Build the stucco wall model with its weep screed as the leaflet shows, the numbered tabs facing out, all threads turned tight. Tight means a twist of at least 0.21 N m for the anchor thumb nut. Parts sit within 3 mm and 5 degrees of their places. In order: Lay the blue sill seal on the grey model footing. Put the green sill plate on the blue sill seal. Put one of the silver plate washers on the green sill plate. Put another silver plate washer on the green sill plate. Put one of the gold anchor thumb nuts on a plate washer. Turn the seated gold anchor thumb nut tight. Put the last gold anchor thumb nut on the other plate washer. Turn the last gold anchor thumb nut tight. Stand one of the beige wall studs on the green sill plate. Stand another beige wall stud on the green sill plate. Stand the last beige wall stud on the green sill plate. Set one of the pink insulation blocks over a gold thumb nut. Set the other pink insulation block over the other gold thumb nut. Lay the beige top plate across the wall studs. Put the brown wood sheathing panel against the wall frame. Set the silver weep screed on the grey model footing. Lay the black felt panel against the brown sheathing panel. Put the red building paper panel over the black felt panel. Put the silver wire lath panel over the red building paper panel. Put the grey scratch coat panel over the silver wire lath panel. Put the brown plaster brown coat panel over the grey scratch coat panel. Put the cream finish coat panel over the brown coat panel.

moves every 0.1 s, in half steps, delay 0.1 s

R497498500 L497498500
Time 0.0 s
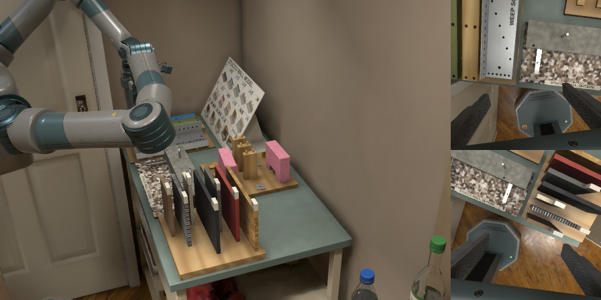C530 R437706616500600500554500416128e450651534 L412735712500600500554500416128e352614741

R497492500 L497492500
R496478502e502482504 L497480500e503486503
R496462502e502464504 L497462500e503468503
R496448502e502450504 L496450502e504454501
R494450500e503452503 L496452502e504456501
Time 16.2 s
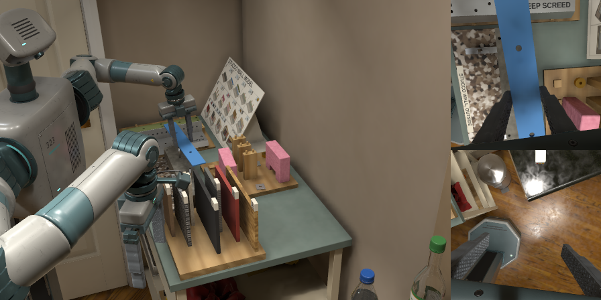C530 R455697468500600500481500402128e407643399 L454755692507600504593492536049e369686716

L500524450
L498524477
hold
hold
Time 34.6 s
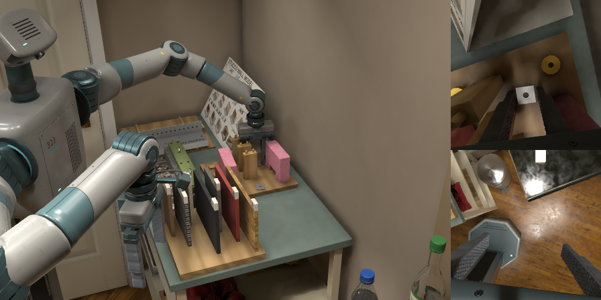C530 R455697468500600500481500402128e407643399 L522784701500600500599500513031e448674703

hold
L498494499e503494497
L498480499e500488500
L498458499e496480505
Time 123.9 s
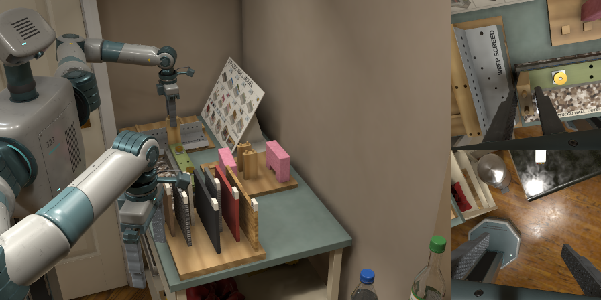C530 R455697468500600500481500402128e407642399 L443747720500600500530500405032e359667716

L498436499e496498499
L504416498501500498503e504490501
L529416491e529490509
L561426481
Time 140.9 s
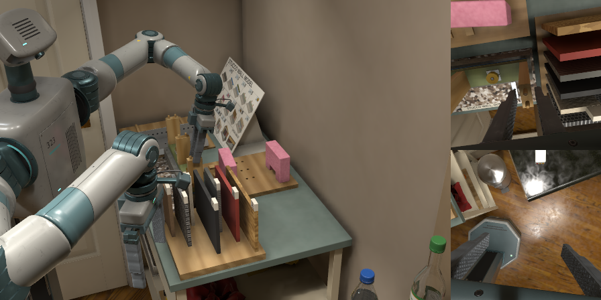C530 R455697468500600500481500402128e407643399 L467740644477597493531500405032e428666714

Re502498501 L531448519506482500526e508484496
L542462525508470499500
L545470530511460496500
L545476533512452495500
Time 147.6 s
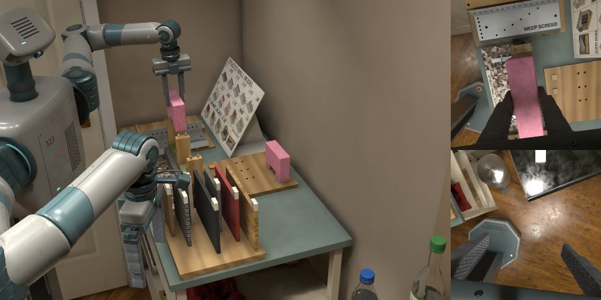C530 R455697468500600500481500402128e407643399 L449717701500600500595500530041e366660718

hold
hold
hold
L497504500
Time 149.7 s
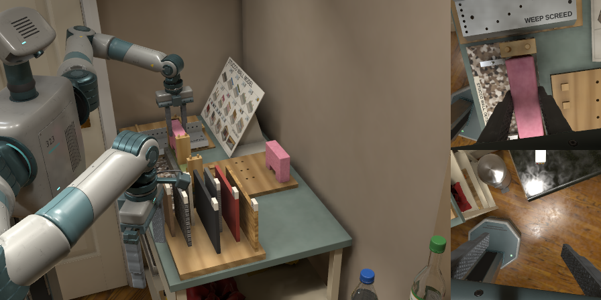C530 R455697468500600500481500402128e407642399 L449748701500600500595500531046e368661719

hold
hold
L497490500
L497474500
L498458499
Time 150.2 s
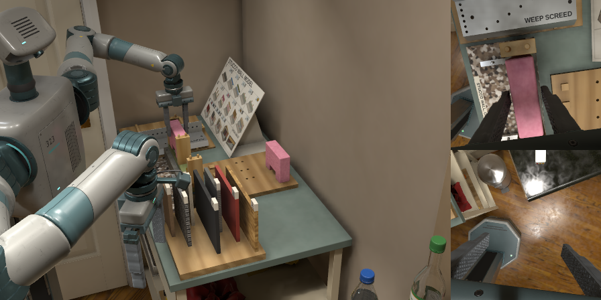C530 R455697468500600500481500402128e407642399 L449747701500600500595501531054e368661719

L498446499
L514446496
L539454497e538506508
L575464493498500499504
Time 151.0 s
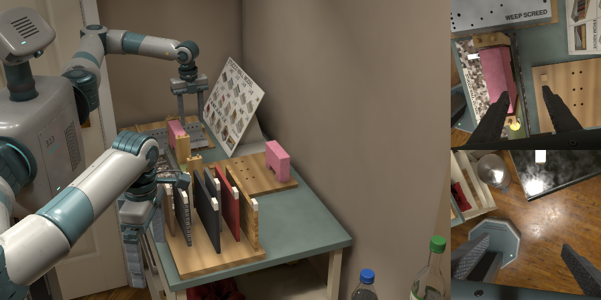C530 R455697468500600500481500402128e407642399 L466735699500600497595501531058e380661721

L649502469491500495500
L649508467490500494500
L647516463490500494500
L647522463490500494500
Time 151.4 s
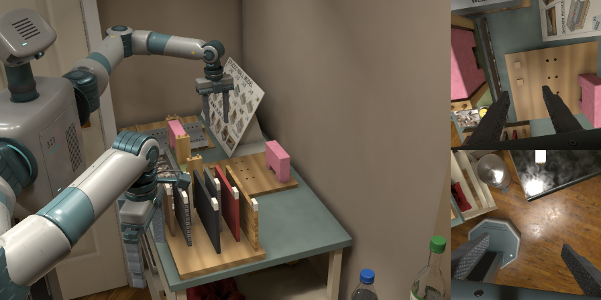C530 R455697468500600500481500402128e407643399 L489736695502600492595501531058e402663720

L647526463490498494500
L646532464490498494500
L645538466490498494500
L642542469490500494500e633516445
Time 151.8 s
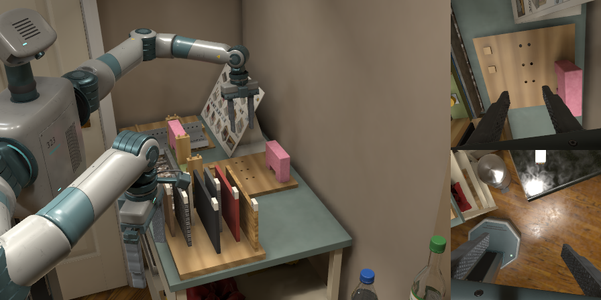C530 R455697468500600500481500402128e407643399 L512741689504599485595501532058e423665716

L641546473491500495500
L627544477
L606538483
L574532487
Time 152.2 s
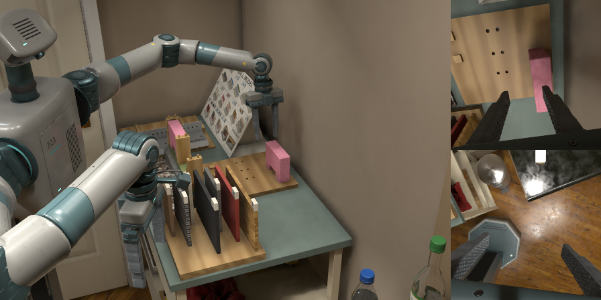C530 R455697468500600500481500402128e407643399 L533748685505598480595502532058e443667707

L542530494
L517526496
L504516498500500497500
hold
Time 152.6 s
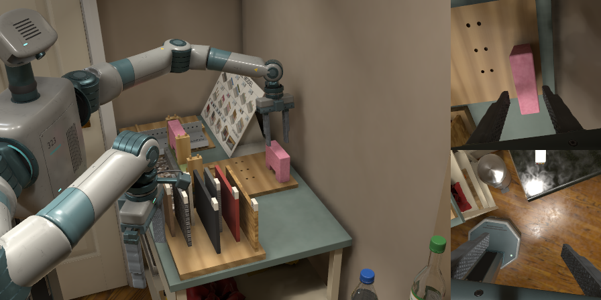C530 R455697468500600500481500402128e407643399 L541753684506598480595501532058e453670700

hold
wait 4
L496496499
hold
hold
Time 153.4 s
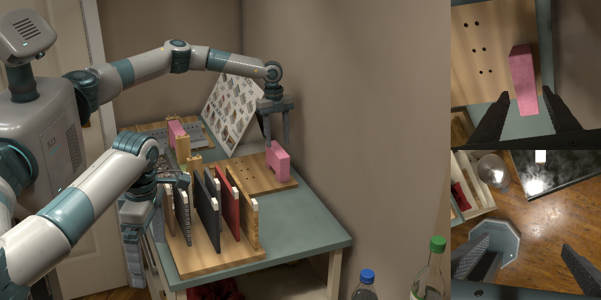C530 R455697468500600500481500402128e407643399 L541753684506598480595500532058e453671700

hold
L497508500
L497520500501498498500
L497538500
L498550499
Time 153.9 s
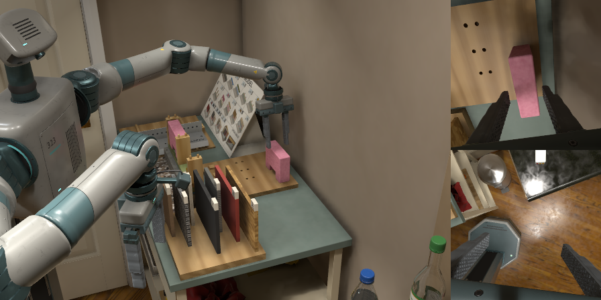C530 R455697468500600500481500402128e407643399 L541755684507598480595500532058e452671700

L498552499
L497546497
L497528497
hold
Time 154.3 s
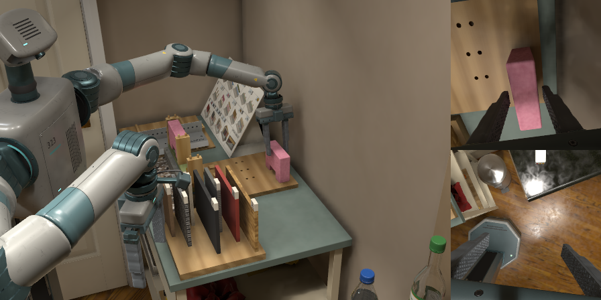C530 R455697468500600500481500402128e407643399 L541763684507598481595500533058e453674699

hold
hold
L498498499500500500478
hold
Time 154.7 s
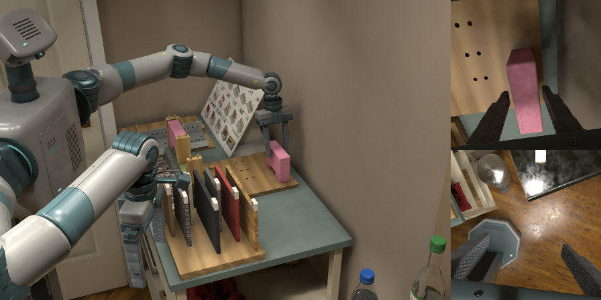C530 R455697468500600500481500402128e407643399 L541764684507598481595500533058e453675699

hold
hold
L498496499
L496486499500500500494
L494474498
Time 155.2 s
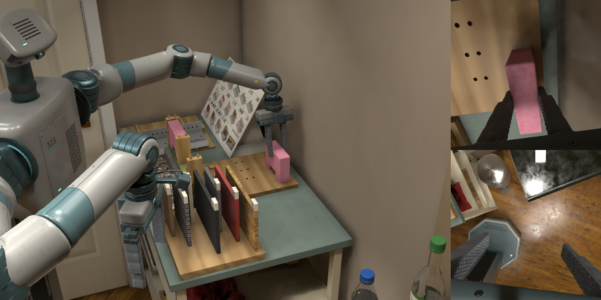C530 R455697468500600500481500402128e407643399 L541764684507598480595500533041e454675699

L474458494
L452446488
L420430480
L396416474
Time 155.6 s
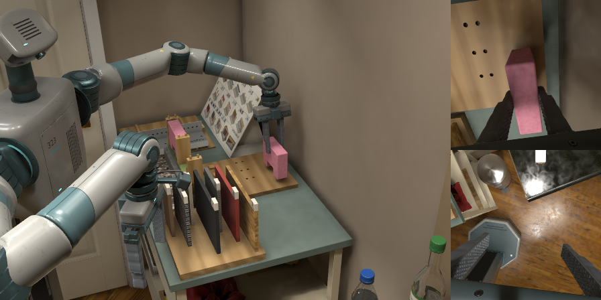C530 R455697468500600500481500402128e407643399 L537759683507598481595500533041e451673702

L383404468
L375400465499502502500
L376396460499502502500
L377394459
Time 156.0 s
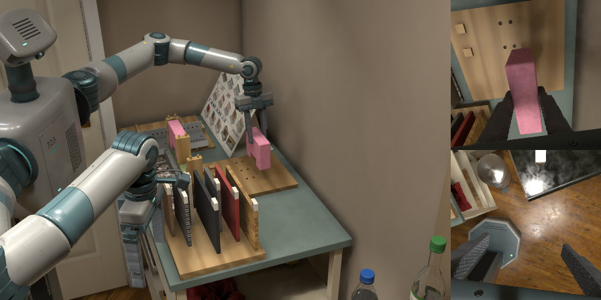C530 R455697468500600500481500402128e407643399 L520745679508598481595499532041e435667711

L380392459
L382390460
L382388460499502502500
L381390461
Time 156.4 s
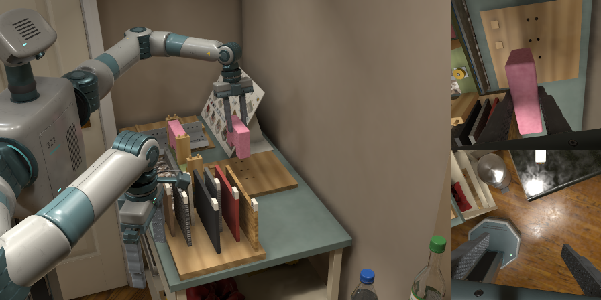C530 R455697468500600500481500402128e407643399 L503729673508598481595499532041e420664717

L373400461
L365414461e416502515
L355444464e406508515
L351470465e396514511
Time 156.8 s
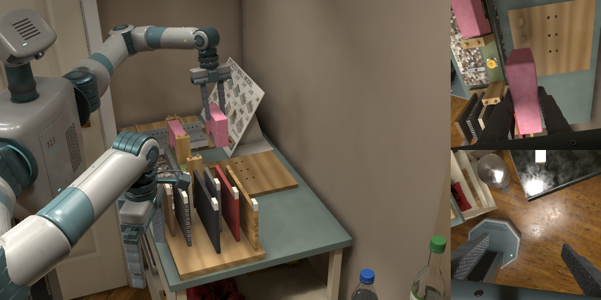C530 R455697468500600500481500402128e407643399 L484714667508598481595499532041e406662720

L366498470e401514502
L389514476
L428524483
L461530490
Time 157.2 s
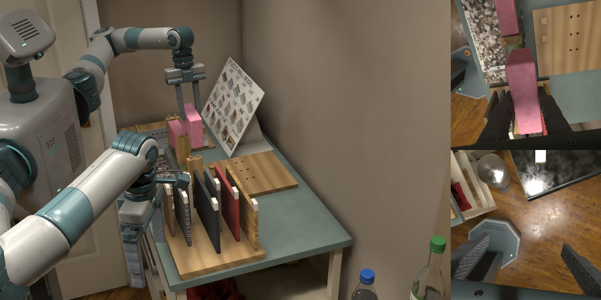C530 R455697468500600500481500402128e407643399 L464713663508598481595499531041e390664721

L484524494
hold
L496504499
hold
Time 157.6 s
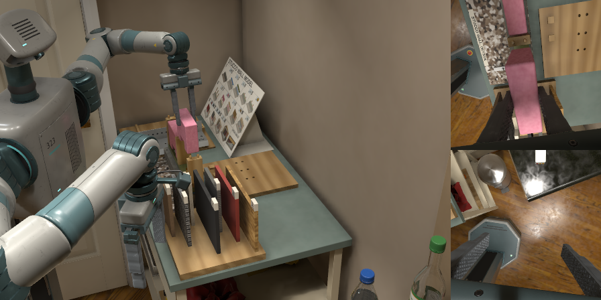C530 R455697468500600500481500402128e407643399 L461717663507598480595500531041e386664721

hold
hold
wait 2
L498498499
L500498500
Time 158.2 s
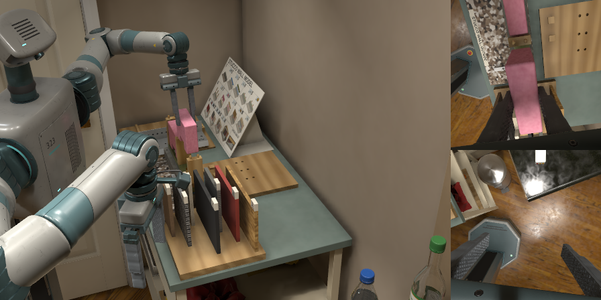C530 R455697468500600500481500402128e407643399 L461717663507598480595500531041e386664721

hold
hold
L498498499
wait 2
L496504499
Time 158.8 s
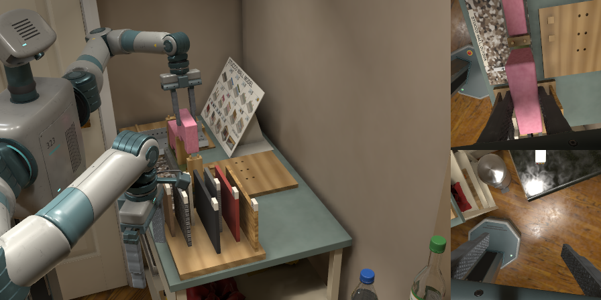C530 R455697468500600500481500402128e407643399 L461717663507598480595500531041e386664721

L496512499
L496524499
L498540499
L498572499498500499500
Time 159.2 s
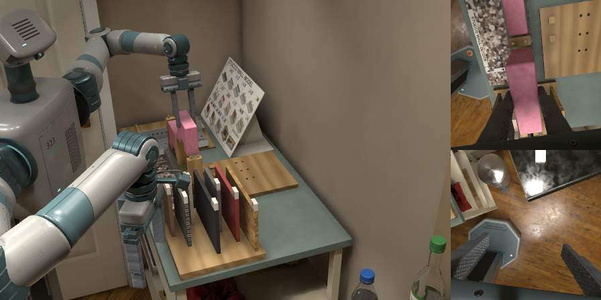C530 R455697468500600500481500402128e407643399 L461720663506598480595500531041e385664721

Re502498501 L498604499e497502500
Re502496501 L497630500e503504500
L497634500e513504498
L494608500
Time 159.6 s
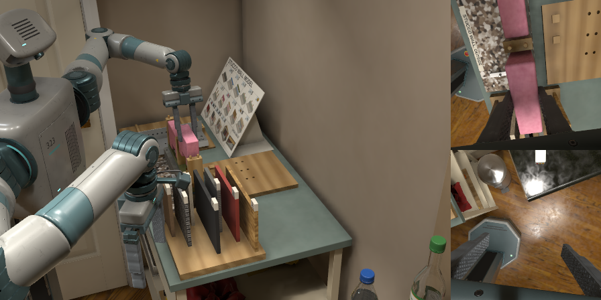C530 R455697468500600500481500402128e407643399 L462736663506598480595500531041e385664721

L496570499
L496534499
hold
hold
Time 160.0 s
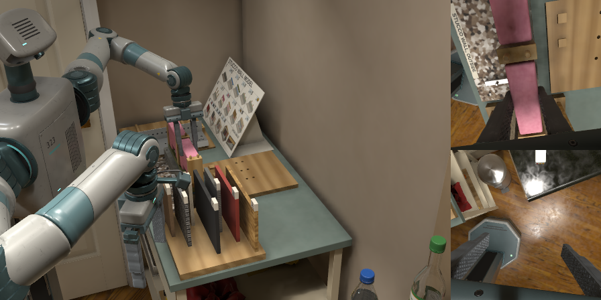C530 R455697468500600500481500402128e407642399 L461747663507598480595500531041e386664721

hold
hold
L498500499500500500513
hold
hold
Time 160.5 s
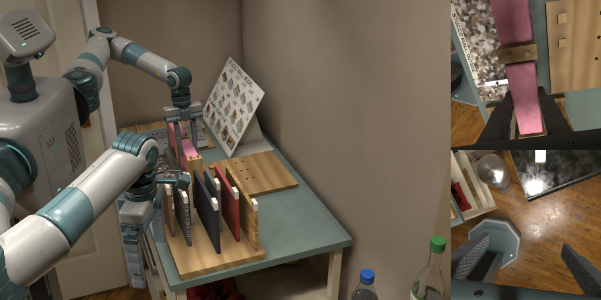C530 R455697468500600500481500402128e407642399 L461747663507598480595500531050e386664721

hold
L497494500
L497482500
L497466500
L497446500
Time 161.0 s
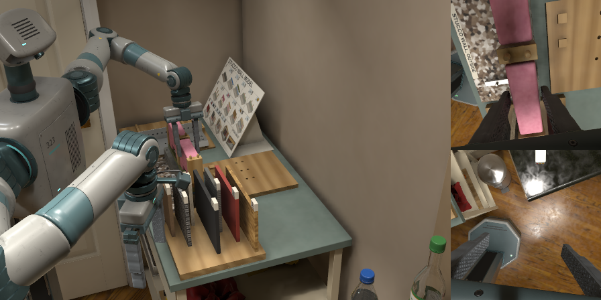C530 R455697468500600500481500402128e407642399 L461747663507598480595500531054e386664721

L495432506
L491426532499496502500e467504498
L484430562499492502500e450508494
L478438594499480504500
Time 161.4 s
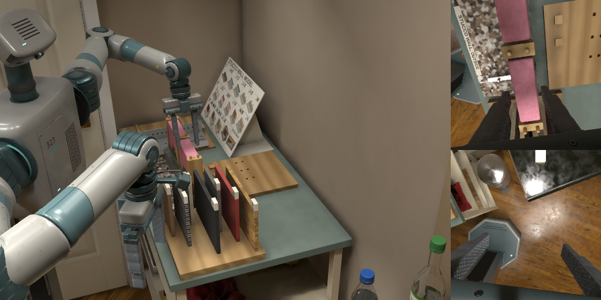C530 R455697468500600500481500402128e407642399 L461738664507598480595500531054e384664721

L471446614499470507500
L468456625502460510500
L468462627504454511500e442496490
L468468627504450511500e450494491
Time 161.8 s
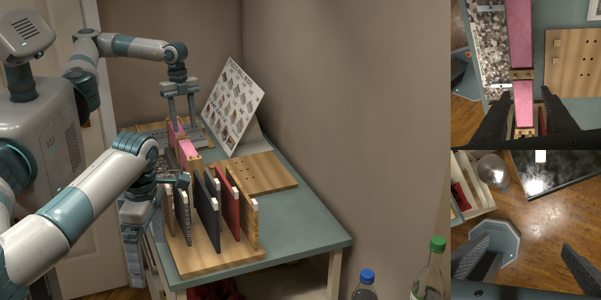C530 R455697468500600500481500402128e407642399 L458730680506598480590503544054e372664720

L466474626505450512500e455496491
L463484626507450511500e459492489
L458496627507450511500e465494491
L456510626507448511500
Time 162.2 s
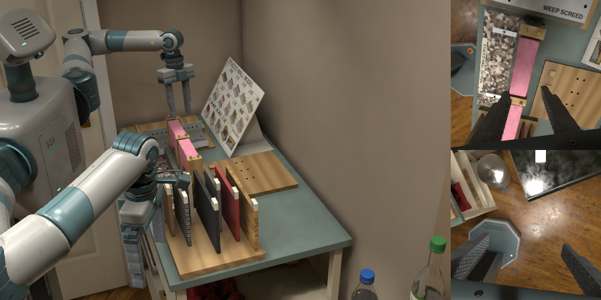C530 R455697468500600500481500402128e407642399 L453726699505598484575507565054e365663718

L453518623505448510500
L453524623506448508500
L453526620506450508500e477496493
L452530622509448508500e485496496
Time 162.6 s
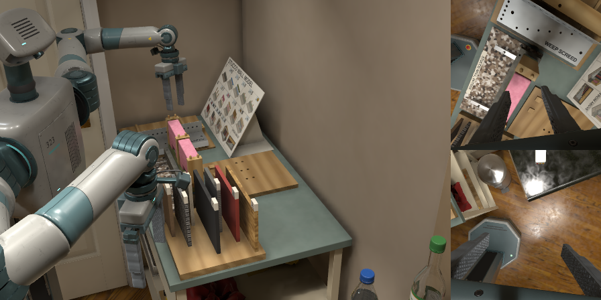C530 R455697468500600500481500402128e407642399 L447728718504599487554509584054e360662717

L453532620509448508500e491504498
L451534619509448508500
L451538619508450506500
L453544615508450506500
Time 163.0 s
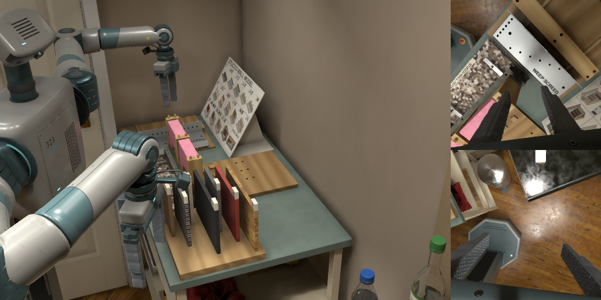C530 R455697468500600500481500402128e407642399 L440733737503600491529508595054e358662716

L452552612509448505500e509510505
L456566601509448505500
L459582588509448505500
L467602569507450504500
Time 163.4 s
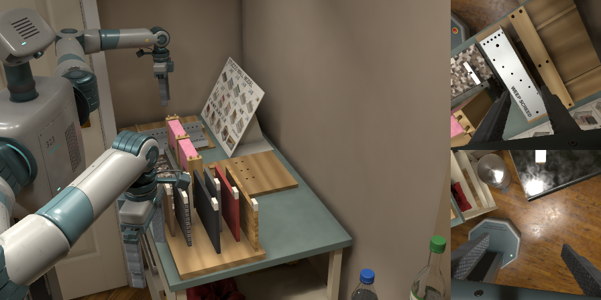C530 R455697468500600500481500402128e407642399 L433741755501600495502505600054e359663716

L473618550509454502500e523536507
L483628533507462501500e525542505
L487628518507472501500e529544506
L494608508e527536505
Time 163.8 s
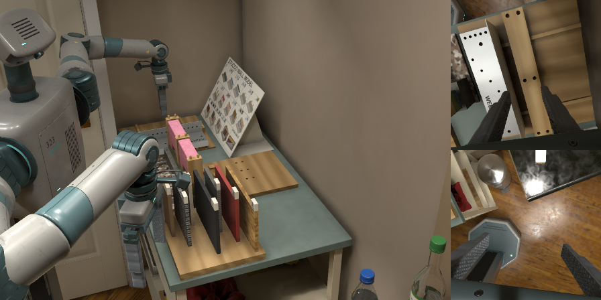C530 R455697468500600500481500402128e407643399 L429758764500600498477502597054e362668717

L496582502503492500500e523526504
L497548500e516518503
Le509510502
hold
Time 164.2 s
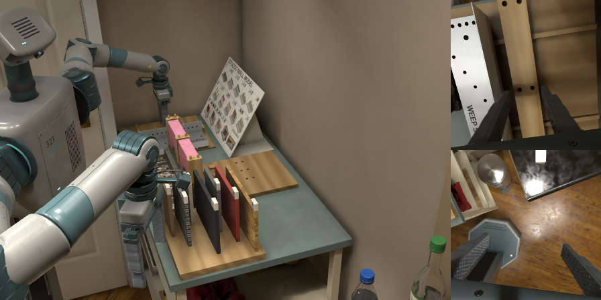C530 R455697468500600500481500402128e407642399 L428773765499600500470500595054e366672718

hold
hold
hold
L498506499
L498514499500498500500
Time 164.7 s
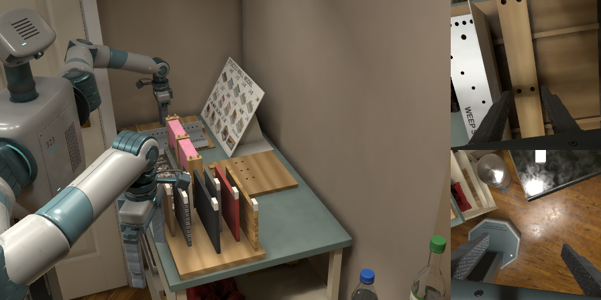C530 R455697468500600500481500402128e407643399 L428774765500600500470500595054e366673718

L498532499
L498544499
L498546499
L500540497e510522498
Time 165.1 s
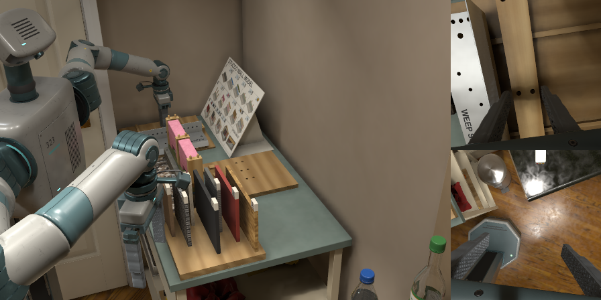C530 R455697468500600500481500402128e407642399 L428778765500600500469500595054e368674718

L498526499501500498500e506516500
Le503510500
hold
L497498497
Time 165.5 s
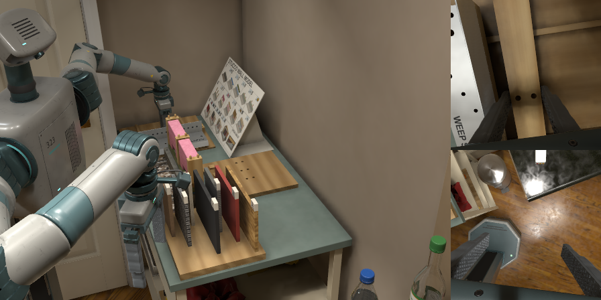C530 R455697468500600500481500402128e407643399 L428784765500600500469500595054e369677718

hold
L498498499500500500460
L498498499500500500460
L498498499500500500460
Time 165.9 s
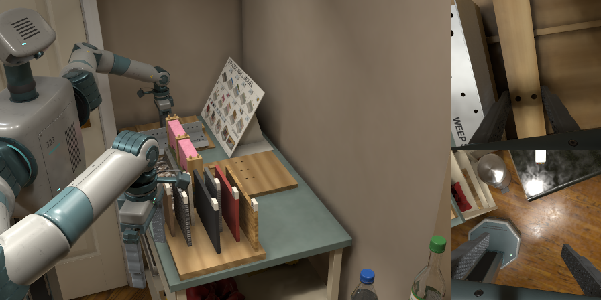C530 R455697468500600500481500402128e407642399 L428784765500600500469500595049e369677718

L498498499500500500490
L498494499500500500490
L498482499500500500490
L497462497
L497426497e476474498
L497394497500502500500e469466497
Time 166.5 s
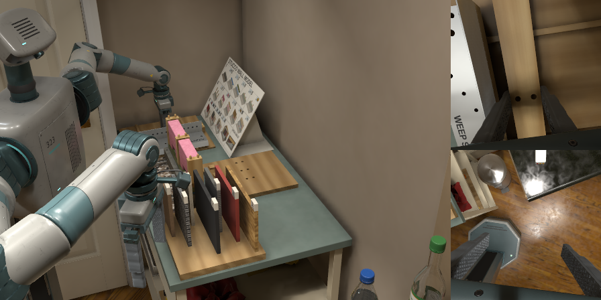C530 R455697468500600500481500402128e407642399 L428782765500600500469500595050e369676718

L500366497500510500500e463460495
R497500497 L500354497500518500500
L504352495500530500500
L507356495500540500500
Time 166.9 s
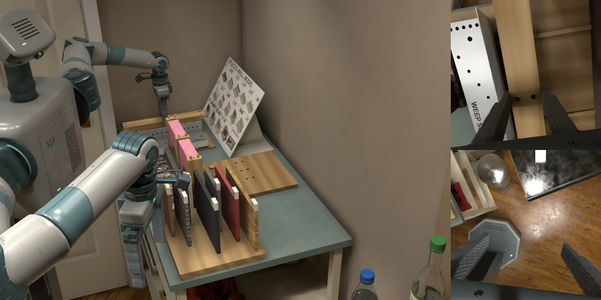C530 R455697468500600500481500402128e407643399 L428765765500600500472500596050e363670717

L509364492500546500500e487460497
L515368489500550500500e493466496
L520374480500552500500e500472500
L527382468500552500500
